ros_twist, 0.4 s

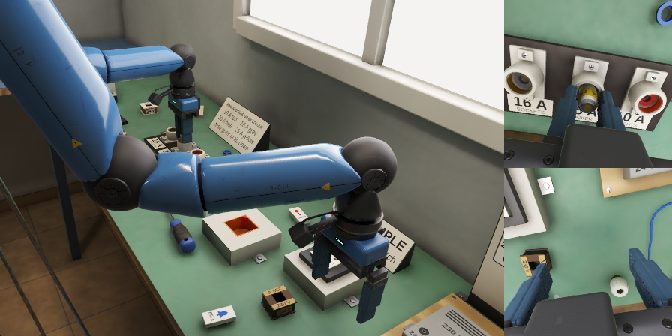R 487 -450 121, 0 0 -100, 0 -100 0, 94. L 553 271 56, 0 0 -100, 0 -100 0, 27. Base. Camera 73 -800 635, 48 72 -50, 84 -53 4

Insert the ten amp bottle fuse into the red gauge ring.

right_twist: {linear: {x: 0.000, y: 0.000, z: 0.000}, angular: {x: 0.00, y: 0.00, z: 0.00}}
right_gripper: {position: 0.094}
left_twist: {linear: {x: 0.001, y: 0.000, z: 0.014}, angular: {x: 0.00, y: 0.00, z: 0.00}}
left_gripper: {position: 0.038}
cmd_vel: {linear: {x: 0.000, y: 0.000}, angular: {z: 0.000}}
